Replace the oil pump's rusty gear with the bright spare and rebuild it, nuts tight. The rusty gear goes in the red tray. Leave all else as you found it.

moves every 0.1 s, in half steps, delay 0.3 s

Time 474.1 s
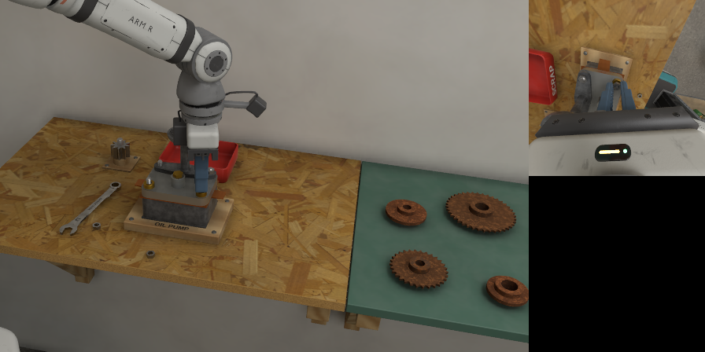C533 R481651475499600500533500405013e416549424

R500502500500388500500
R500502500501388502500
R500502500501388502500
R500502500500388500500
R500502500500388500500
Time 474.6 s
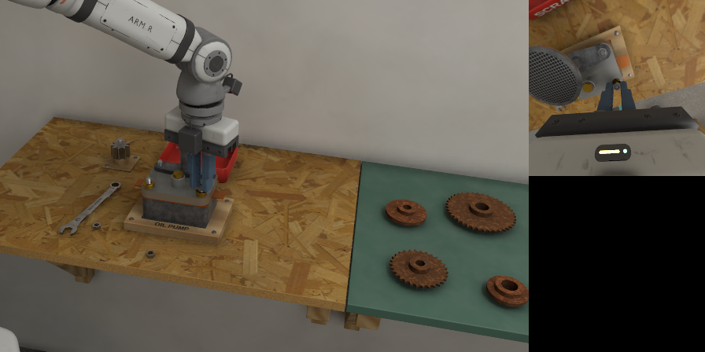C533 R481651475499600500597501476013e416549424

R500502500500388500500
R498502501500388500500
R498502501500388500500
R498502501500388500500
R500502500500388500500
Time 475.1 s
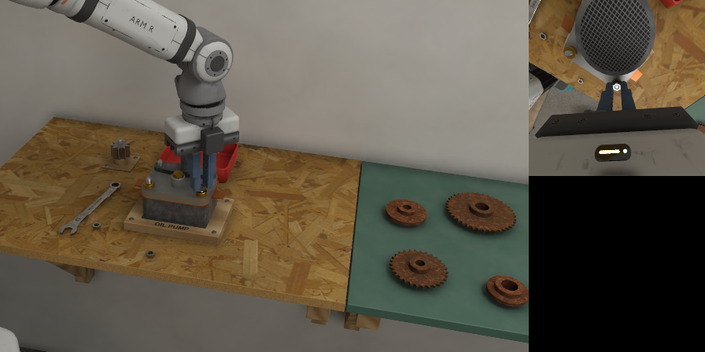C533 R481651475499600500573501569013e416549424

R500502500500396500500
R500502500500432500500
R500500500500472500500
R500494500
R500486500
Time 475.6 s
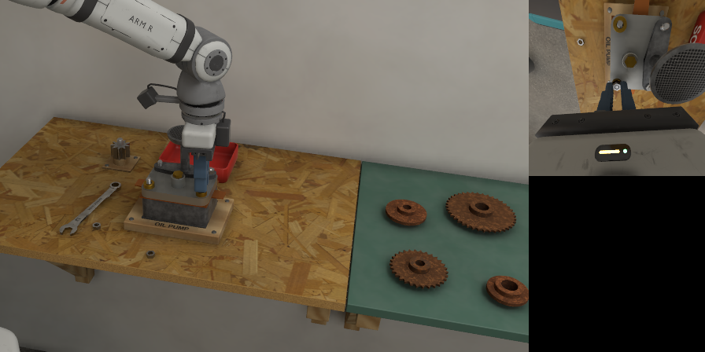C533 R481651475499600500494500600013e416549424

R500480500
R500482500
R500488500
hold
hold
